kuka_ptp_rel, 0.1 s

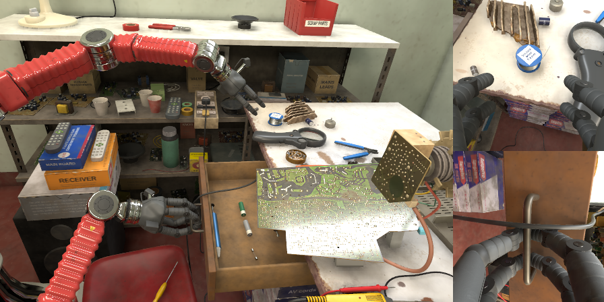R joints 54 7 -55 109 -25 -76 52, 670 33 27, 93 10 -34, 34 4 94, 0, tips 18 -6 146, 18 3 145, -18 5 145, -18 -5 145. L joints 134 39 -115 60 -97 51 -50, 883 402 203, 69 14 -70, 21 -98 1, 79, tips 18 48 147, 18 -48 147, -18 -48 146, -18 48 147. Torso joints 116. Camera 649 -573 629, 13 84 -53, 99 -12 5

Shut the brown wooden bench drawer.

L: PTP_REL {A1 -0.05, A2 -0.05, A3 0.01, A4 -0.08, A5 0.02, A6 0.00, A7 -0.03}
L: GRIP(79.7)
